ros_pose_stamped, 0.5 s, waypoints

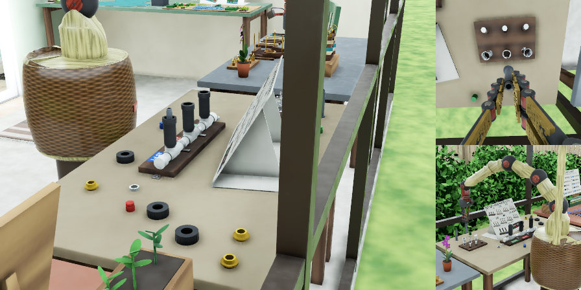R 764 23 195, 1 0 -100, 27 96 1, 15. Base. Camera 651 -1793 633, -8 92 -38, 100 8 -1
pose: {position: {x: 0.7642, y: 0.0226, z: 0.1946}, orientation: {x: 0.136, y: 0.991, z: 0.002, w: 0.007}}
gripper: {position: 0.0149}
base: {forward: 0.0000, left: 0.0000, turn_left: 0.000}

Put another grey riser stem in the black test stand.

pose: {position: {x: 0.6182, y: -0.0796, z: 0.2488}, orientation: {x: 0.136, y: 0.991, z: 0.000, w: 0.001}}
gripper: {position: 0.0097}
base: {forward: 0.0000, left: 0.0001, turn_left: 0.000}
